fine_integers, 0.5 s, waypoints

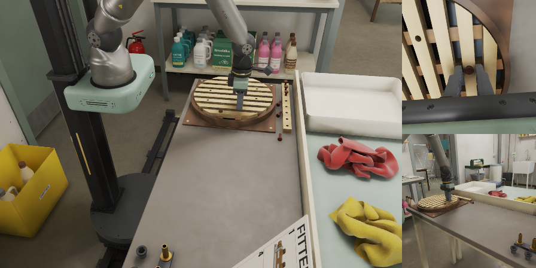R 498 14 59, 0 0 -100, 0 -100 0, 21. Base. Camera 545 -972 703, -15 77 -62, 98 17 -2
49799,1390,5863,31391,44,-1,2144,0,0,0

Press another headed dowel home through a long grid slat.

55695,6497,8334,31417,28,89,2144,0,-34,0
